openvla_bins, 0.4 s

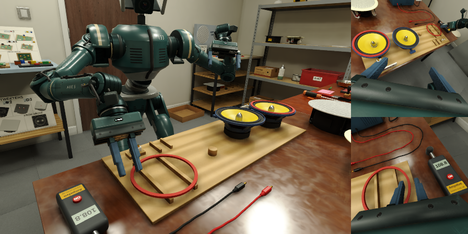R -99 111 448, 35 90 -27, -84 17 -51, 27. L 208 -219 877, -9 89 -45, -99 -11 -3, 110. Base. Camera 332, 4 -93 -37

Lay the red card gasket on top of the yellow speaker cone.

134 143 129 128 128 128 62 128 128 128 128 128 128 255 128 128 128
